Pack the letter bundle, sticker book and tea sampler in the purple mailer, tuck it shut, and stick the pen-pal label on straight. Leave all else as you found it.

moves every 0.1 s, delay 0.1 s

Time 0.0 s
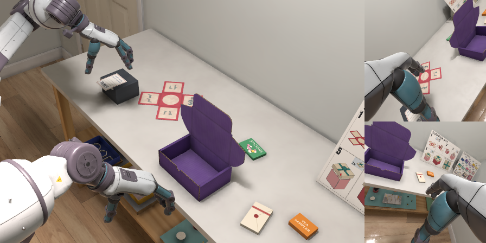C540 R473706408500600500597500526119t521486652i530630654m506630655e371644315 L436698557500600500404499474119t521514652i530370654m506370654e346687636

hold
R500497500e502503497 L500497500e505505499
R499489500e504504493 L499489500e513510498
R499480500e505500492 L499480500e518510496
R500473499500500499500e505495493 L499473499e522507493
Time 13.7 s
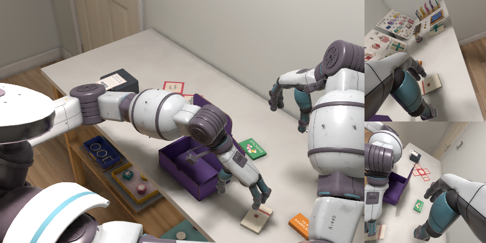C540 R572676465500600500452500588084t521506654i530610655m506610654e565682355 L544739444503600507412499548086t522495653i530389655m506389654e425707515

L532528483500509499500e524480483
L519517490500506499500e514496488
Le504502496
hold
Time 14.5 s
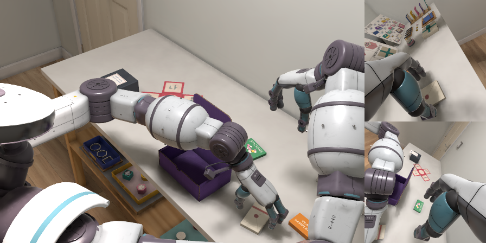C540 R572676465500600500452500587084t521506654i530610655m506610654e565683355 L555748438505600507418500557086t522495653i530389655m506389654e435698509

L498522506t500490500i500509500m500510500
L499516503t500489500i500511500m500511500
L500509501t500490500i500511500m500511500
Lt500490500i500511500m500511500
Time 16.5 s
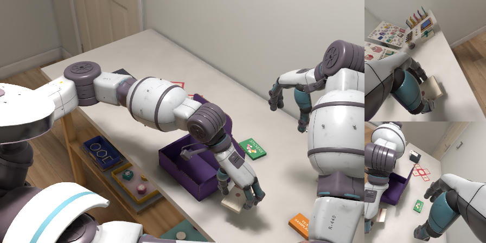C540 R572676465500600500452500588084t521506654i530610655m506610654e565683355 L538735445507599508420500560055t522480653i529404655m506405655e423690520

L454475528499505501500e457491525
L455481533499505502500
L459491541499506502500
L464500546500506502500
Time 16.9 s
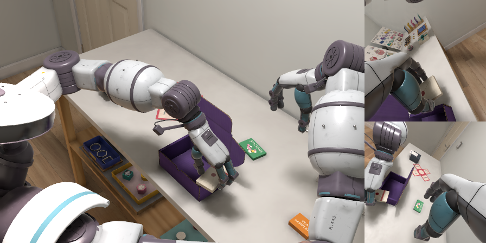C540 R572676465500600500452500588084t521506654i530610655m506610654e565682355 L520725456507599508424500566055t522480653i529404655m506405655e406686530

L470509551500506501500e456513516
L476513551499506501500t499485498i500505499e462512512
L482516546499505501500
R500500500 L487515538500504501500
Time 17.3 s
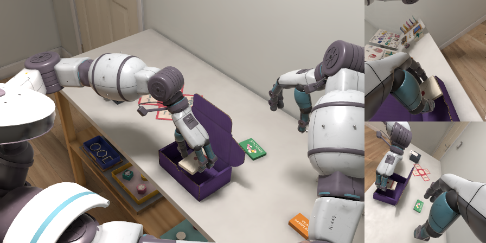C540 R572676465500600500452500588084t521506654i530610655m506610654e565683355 L509729476507600506430501572055t522480653i530404655m506405655e388691536

L493510522
L497504509500501501500
hold
hold
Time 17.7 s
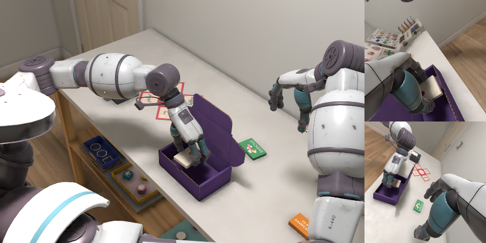C540 R572676465500600500452500588084t521506654i530610655m506610654e565683355 L506732484507600506432500574055t522480653i530404654m506405655e382694538

hold
L506511505
L510522509
L509534508e504516497
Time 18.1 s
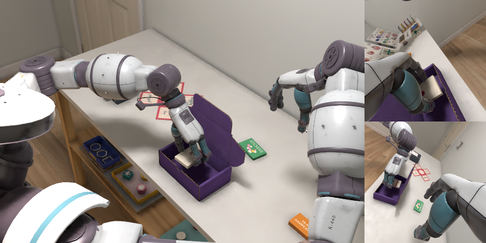C540 R572676465500600500452500588084t521506654i530610655m506610654e565683355 L507735485507600506432500573055t522480653i530404654m506405655e382695537

L504537504e499517498
L500537501e497518498
L499532500e497517498
L500524500
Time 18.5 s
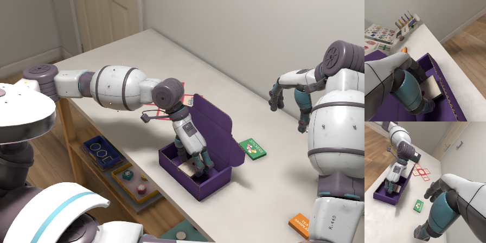C540 R572676465500600500452500588084t521506654i530610655m506610654e565683355 L509749487506600506432500574055t522480653i530404654m506405655e383702536

L500516500
L500508500
hold
hold
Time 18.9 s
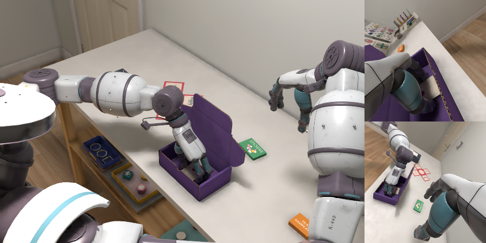C540 R572676465500600500452500588084t521506654i530610655m506610654e565683355 L508754487507600506432500573055t522480653i530404654m506405655e382706536

hold
R500514510501491500500 L500501500t500489499i500504500m500506499
R500528520501482499500 L500500500t500496500i500501500m500502500
R498542530501474499500 L501500500t500501500i500499500m500499500
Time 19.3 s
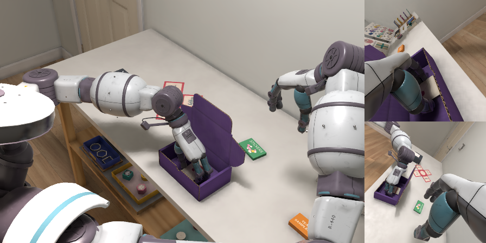C540 R572679467500600501445499584084t521506654i530610655m506610654e565683356 L508754486507600506432500573056t522480653i529404654m506405655e382706536

R496544533501471499500
R493546533501469499500e499515542 L500499500t500501500i500499500m500499500
R491545532502469499500 Li500499500m500499500
R489545532502470499500 L500498500t500503500i500497500m500497500
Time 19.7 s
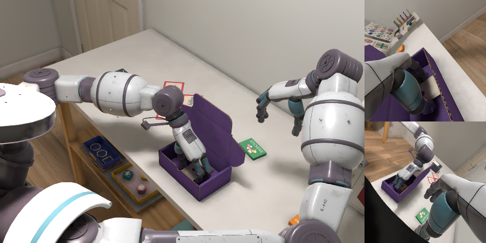C540 R570697480501600503417499555084t521506654i530610655m506610654e565690371 L508754487506600506432500574059t522482654i530403654m506403655e382706536

R489546533501470499500 L500497500t500506500i500493500m500493500
R490547533501470498500 L500488500t500508500i500491500m500491500
R490547533501469498500e489510549 L499477500i500494500
R492548532501469499500e489498546 L498462499
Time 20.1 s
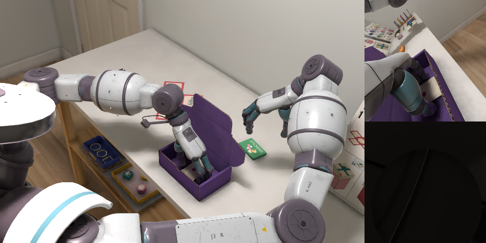C540 R566715493500600506401499516084t521506654i530610655m506610654e562697389 L508751487507600506432500574073t522488654i530395654m506396655e382705536

R494548531501470499500e489488546 L495454499
R497550530501470499500e486487546 L488450505500501500500
R500550530501470499500e481490550 L479452515499502501500
R503546527501473498500e480493548 L468458527499503501500
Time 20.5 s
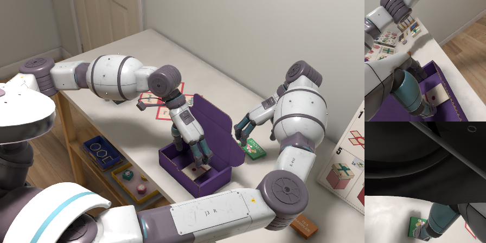C540 R564735505496600508404498474084t521506654i530610655m506610654e557695408 L505733487507600506433500574076t522490654i530394654m506394655e381696537

R505538523501478498500e480497542 L460464535499504502500
R504522513500487498500 L456467539499504502500
L457467539499504502500e462487505
L457466538499504502500e463486504
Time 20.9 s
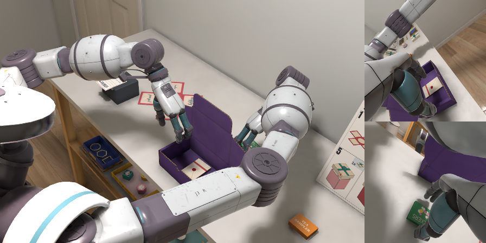C540 R565748513495600507413499450084t521506654i530610655m506610654e549694425 L492720499506600505436500577076t522490654i530394654m506394655e368690540

L457466538499504502500e467486502
L456468539499504503500e469488501
R500500501 L457467541499505503500e471486500
L456468540499505503500e474487500
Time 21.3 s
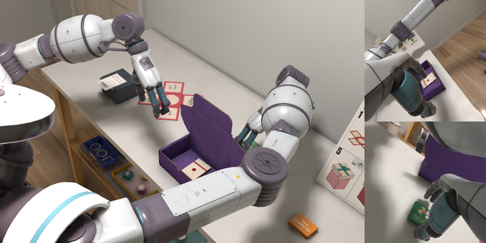C540 R565748513496600507413500450084t521506654i530610655m506610654e549693425 L475706514505600503440500580076t522490654i530394654m506394655e354685541

L457467539499504502500e476486499
L457467538499504502500e477486498
L457466539499504502500e481484498
L456468540499504503500e484485498
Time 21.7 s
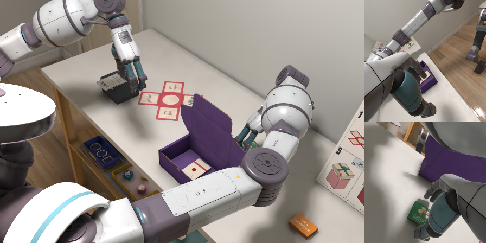C540 R565748513496600507413500450084t521506654i530610655m506610654e549694425 L455691531503600501446501584076t522490654i530394654m506394655e343680541

L457469539500504503500e487485498
L462470535500504503500e488485497
L469476529500503502500e493487498
L481486518500502502500
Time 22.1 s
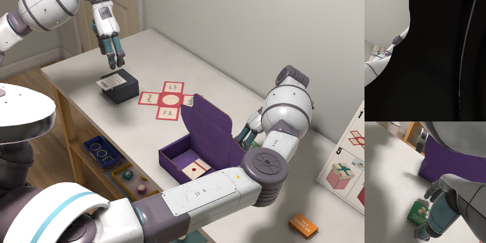C540 R565748513496600507413500450084t521506654i530610655m506610654e549694425 L439679545501600500451501587076t522490654i530394654m506394655e336675540

hold
hold
hold
R500500500
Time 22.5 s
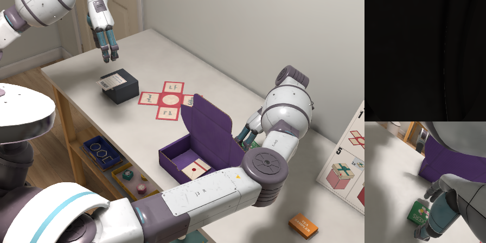C540 R565748513496600507413500450084t521506654i530610655m506610654e549694425 L436677548500600500452500588076t522490654i530394654m506394655e336673539

R500504501501501500500t500502500i500498500m500497500
R500512502t500505500i500495500m500493500
R500518502500502500500t500509500i500491500m500490500 L500500500
R500518502t500510500i500490500m500489500
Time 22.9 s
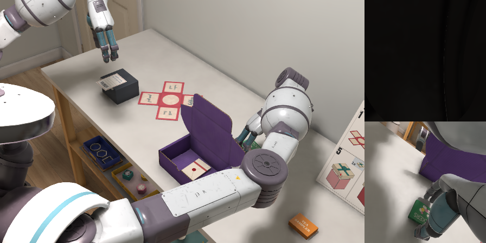C540 R565751513496600508413500451078t522508654i530607655m506606655e549695425 L435676548500600500452500588076t522490654i530394654m506394655e336673539

R500512501t500509500i500489500m500489500
R500507500t500509500i500489500m500489500
Rt500509500i500488500m500495500
Rt500498500i500497500m500500499
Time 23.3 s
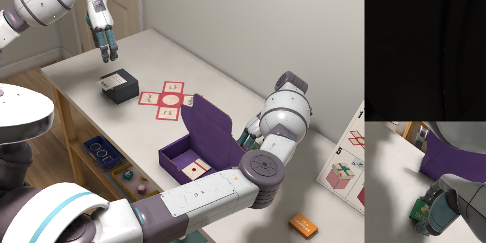C540 R565753513495600507412499452058t522518654i530600655m506594655e548697426 L435676548500600500452500588076t522490654i530394654m506394655e336673539

Rt500503499m500499499
Rt500508499i500496499m500496499
Rt500512498i500493499m500494499
Ri500492499
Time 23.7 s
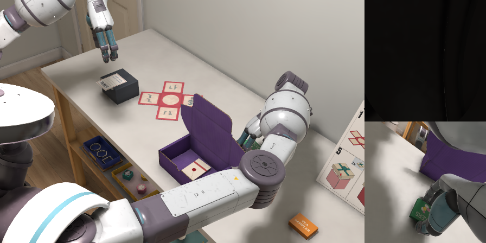C540 R565753513495600507412499452057t522520653i529599655m506594654e548697426 L435676548500600500452500588076t522490654i530394654m506394655e336673539

Rt500513498i500490499m500492499
Ri500490499m500490498
R501498501
R501485501t500512498m501490498
R497466502501502500500e505481496
